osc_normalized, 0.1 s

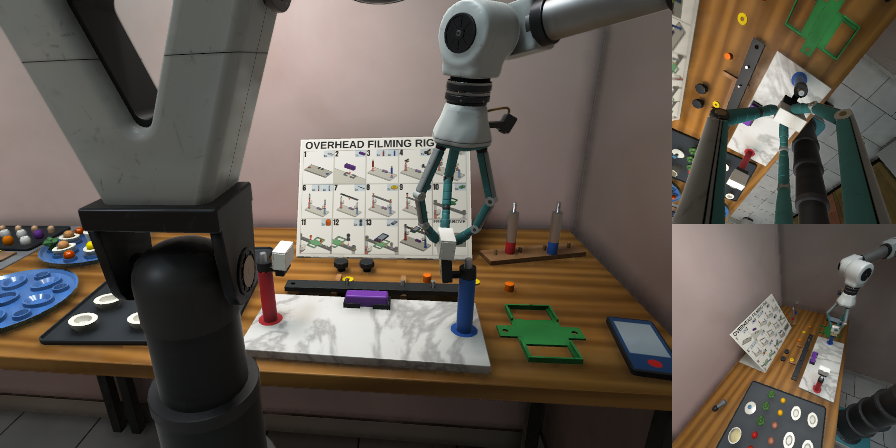R 281 -295 988, 6 9 -99, -100 -1 -6, 23, tips 0 -17 199, 16 9 199, -16 9 199. Base. Camera -368 -224 1253, 92 15 -35, 14 -99 -5

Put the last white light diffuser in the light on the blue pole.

[0.006, 0.006, -0.003, -0.053, 0.019, -0.005, 0.91, 0.000, 0.000, 0.000, 0.000, 0.000, 0.000, 0.000, 0.000, 0.000, 0.000, 0.000, 0.000]
